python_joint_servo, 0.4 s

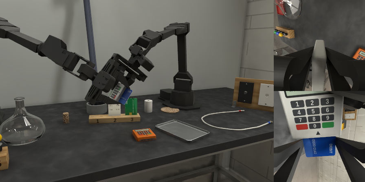R joints 42 22 87 60 49 6, 380 -1 172, -7 82 -57, -3 57 82, 53. L joints 56 14 88 22 48 51, 306 -1 178, 6 -58 -81, -8 81 -59, 18. Camera 1047 -250 344, -89 40 -22, 41 91 1
right.servo_j([0.735, 0.383, 1.513, 1.041, 0.864, 0.105])
right.gripper.move(0.053)
left.servo_j([0.985, 0.239, 1.540, 0.380, 0.830, 0.897])
left.gripper.move(0.018)

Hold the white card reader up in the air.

right.servo_j([0.734, 0.384, 1.512, 1.043, 0.864, 0.105])
right.gripper.move(0.066)
left.servo_j([0.985, 0.239, 1.541, 0.379, 0.830, 0.898])
left.gripper.move(0.007)
